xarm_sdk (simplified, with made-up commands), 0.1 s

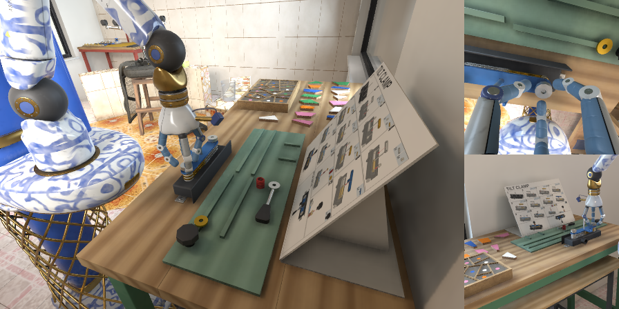R 403 58 930, 0 -1 -100, -33 -94 1, 40, tips 0 -28 146, 26 15 146, -24 13 146. Base. Camera 704 -356 1246, -34 79 -52, 93 36 -6
arm.set_servo_cartesian([402.9, 57.6, 930.0, 179.5, -0.2, -19.3])
arm.set_gripper_position(242)
arm.move_thumb(0.0, -27.9, 146.3)
arm.move_index(25.7, 14.8, 146.5)
arm.move_middle(-23.7, 13.4, 146.2)
base.move(0.0, 0.0, 0.0)

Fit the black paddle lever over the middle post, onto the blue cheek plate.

arm.set_servo_cartesian([414.9, 57.7, 942.9, 179.5, -0.2, -14.3])
arm.set_gripper_position(187)
arm.move_thumb(0.0, -25.9, 146.3)
arm.move_index(23.6, 13.8, 146.5)
arm.move_middle(-21.7, 12.4, 146.2)
